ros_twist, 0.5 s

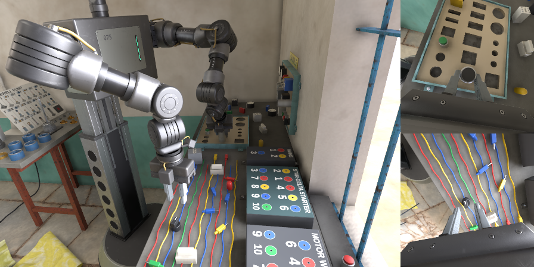R 519 -281 107, 0 0 -100, 99 14 0, 32. L 425 213 69, -19 54 -82, 94 34 0, 32. Base. Camera 872 -696 555, -48 77 -43, 87 49 -8

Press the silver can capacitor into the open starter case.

right_twist: {linear: {x: 0.000, y: 0.000, z: 0.000}, angular: {x: 0.00, y: 0.00, z: 0.00}}
right_gripper: {position: 0.032}
left_twist: {linear: {x: 0.001, y: 0.000, z: 0.012}, angular: {x: 0.00, y: 0.00, z: 0.00}}
left_gripper: {position: 0.022}
cmd_vel: {linear: {x: 0.000, y: 0.000}, angular: {z: 0.000}}
